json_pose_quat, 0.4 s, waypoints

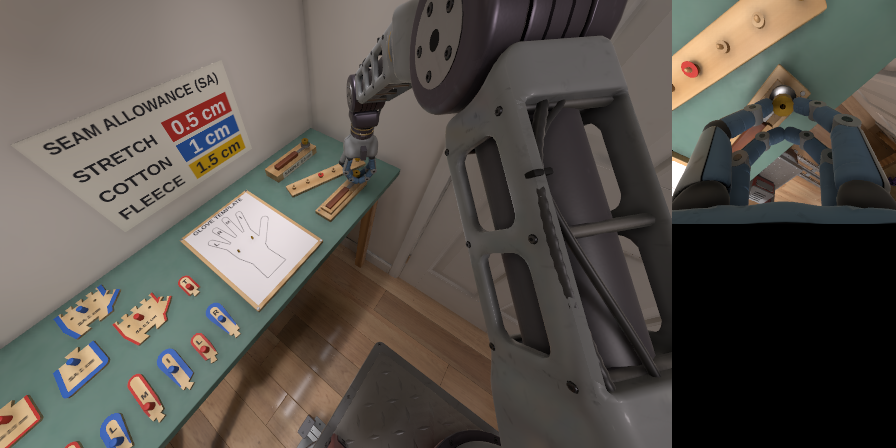R 753 511 58, 0 0 -100, 67 -74 0, 19, tips 18 -18 146, 18 17 146, -18 6 142, -18 -6 142. Camera 276 234 573, 46 35 -82, 60 -80 0
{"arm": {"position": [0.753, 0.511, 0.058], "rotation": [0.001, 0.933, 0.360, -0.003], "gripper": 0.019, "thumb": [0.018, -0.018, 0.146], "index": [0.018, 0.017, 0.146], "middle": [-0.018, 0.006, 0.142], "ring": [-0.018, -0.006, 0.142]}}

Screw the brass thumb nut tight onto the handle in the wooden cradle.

{"arm": {"position": [0.748, 0.528, 0.057], "rotation": [0.001, 0.992, -0.126, 0.001], "gripper": 0.004, "thumb": [0.018, -0.005, 0.141], "index": [0.018, -0.003, 0.138], "middle": [-0.018, -0.001, 0.139], "ring": [-0.018, 0.002, 0.139]}}
